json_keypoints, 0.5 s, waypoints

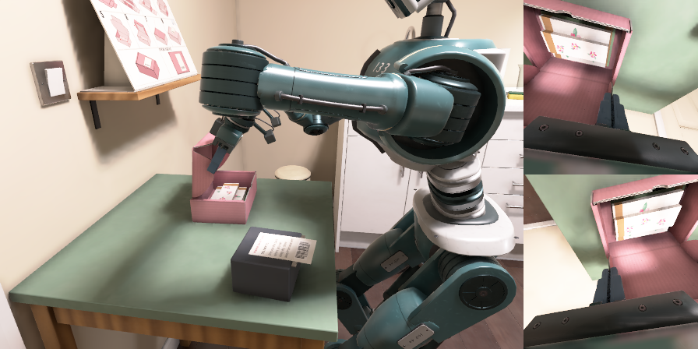R 510 -117 933, 52 8 -85, -16 99 0, 2. L 488 71 932, 50 6 -86, -10 99 1, 2. Base. Camera 186 785 1217, 23 -90 -37, -97 -24 -2
{"right": {"points": [448.3, -126.5, 1035.2, 512.3, -127.5, 933.1, 508.7, -105.7, 933.0]}, "left": {"points": [427.8, 63.9, 1035.7, 487.1, 81.9, 932.3, 489.3, 59.9, 932.1]}, "base": [0.0, 0.0, 0.000]}

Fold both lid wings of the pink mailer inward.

{"right": {"points": [369.9, -124.9, 949.1, 475.0, -125.3, 890.4, 473.9, -105.4, 891.7]}, "left": {"points": [351.0, 41.7, 948.4, 450.8, 71.2, 887.8, 455.0, 51.6, 888.6]}, "base": [0.0, -0.1, 0.000]}
